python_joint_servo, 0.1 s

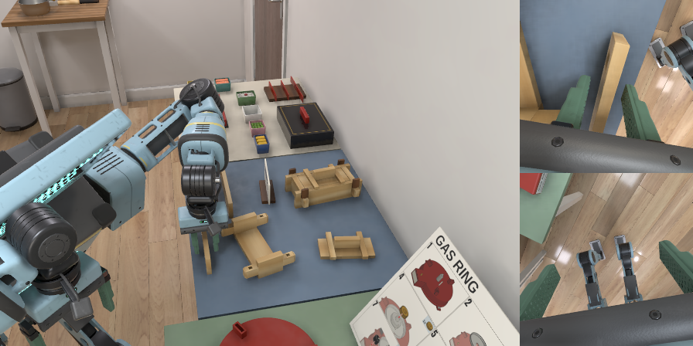R joints 160 23 -80 97 -57 106 -98, 427 -68 230, 0 0 -100, 0 -100 0, 110. L joints 23 110 27 140 111 -82 13, 347 321 43, 0 0 -100, -69 -72 0, 36. Torso joints 228. Base. Camera 930 -270 878, -46 65 -60, 82 58 0
right.servo_j([2.786, 0.394, -1.401, 1.701, -0.988, 1.851, -1.705])
right.gripper.move(0.110)
left.servo_j([0.404, 1.926, 0.474, 2.449, 1.945, -1.437, 0.219])
left.gripper.move(0.036)
torso.move(0.228)
base.move(0.000, 0.000, 0.000)

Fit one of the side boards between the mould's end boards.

left.servo_j([0.393, 1.923, 0.464, 2.456, 1.925, -1.424, 0.225])
